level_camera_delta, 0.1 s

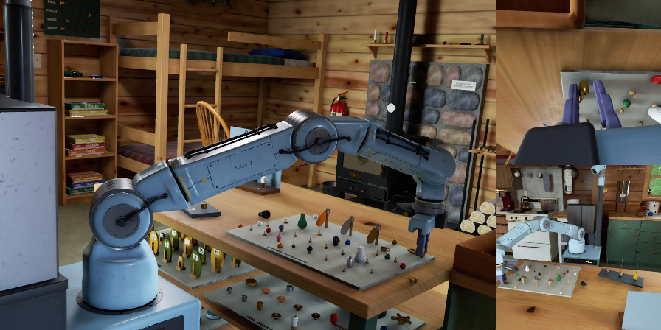R 437 403 1167, 0 100 -1, -55 -1 -84, 21. Base. Camera 432, 1 19 98, 100 -6 0

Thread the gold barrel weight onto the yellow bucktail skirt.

R500500500500499500490 B500500500
